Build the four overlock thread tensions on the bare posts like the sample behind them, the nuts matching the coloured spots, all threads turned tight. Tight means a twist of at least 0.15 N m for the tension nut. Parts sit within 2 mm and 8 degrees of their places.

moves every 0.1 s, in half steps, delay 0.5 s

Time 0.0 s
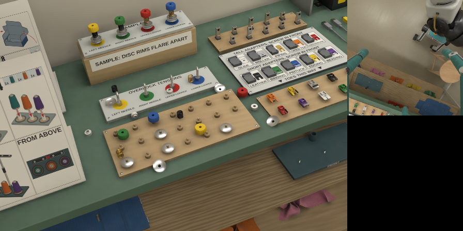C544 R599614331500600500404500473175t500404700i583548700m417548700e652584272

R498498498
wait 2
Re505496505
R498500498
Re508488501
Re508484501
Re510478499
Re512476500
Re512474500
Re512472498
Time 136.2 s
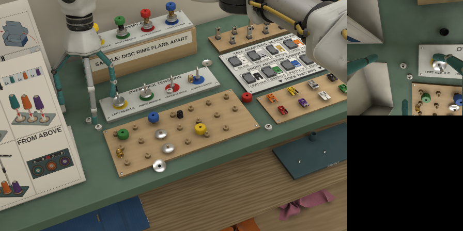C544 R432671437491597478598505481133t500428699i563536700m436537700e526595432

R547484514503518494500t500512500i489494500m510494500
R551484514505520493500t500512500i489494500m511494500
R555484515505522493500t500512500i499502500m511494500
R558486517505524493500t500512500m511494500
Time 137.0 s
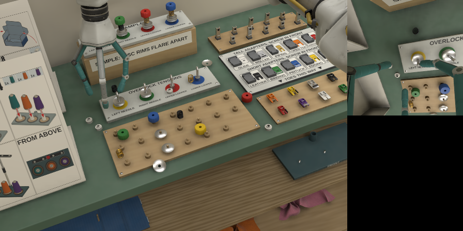C544 R443667442492598483594501466070t500461699i537521700m463521700e536586436

R577500526507532493500t500504500m505497500
R579506526509534493500t500504499i494497500m504498499
R585516527509536493500t500501500i498499500m502499500e545460498
R589526527511538493500i494496500e541466497
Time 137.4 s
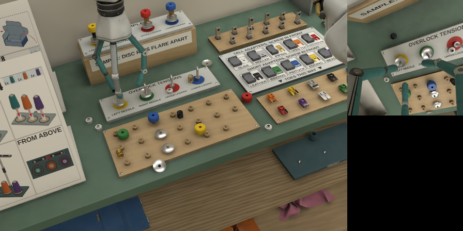C544 R453666446494599488587499452053t500477700i541524699m477513700e544577438

R583536527509536493500i492495500
R570538523509530495500i490494500
R547528514504520497500i490494500
Ri489494500
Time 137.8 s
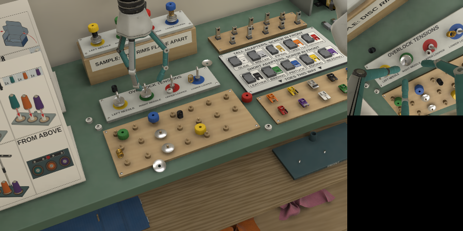C544 R466667451497600494576498435042t500481699i539523700m483510699e552567438

Ri489494500
Rt500503499i498499499m504498499
Rt500507498i495497498m509495497
Rt500501500i499499500m501500500
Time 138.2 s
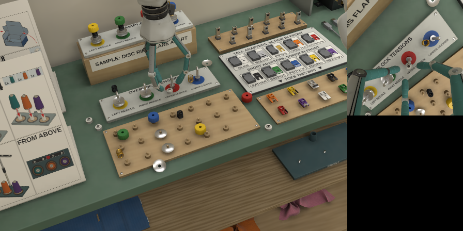C544 R479673456499600499562500421036t500480699i529517700m483510700e559560437

R502498498t500497501i497498501m496502501
R502500498
R502504498
R500508498
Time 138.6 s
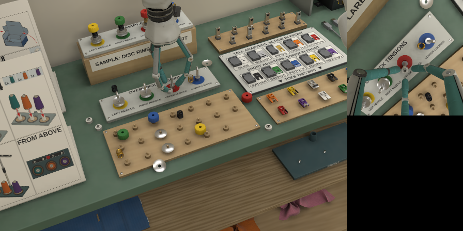C544 R481674456500600500559500420026t500482699i520512699m485509699e560559437

R500510498
R502512498
R502512498
R502512498
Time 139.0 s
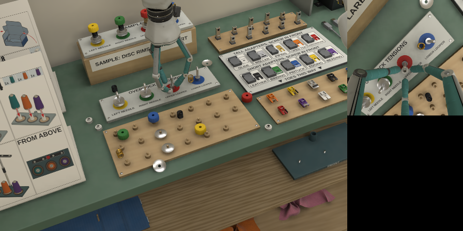C544 R481675456500600500560500420025t500481699i517510700m484509699e559560437

R502512498
R502512496
R502508496
hold
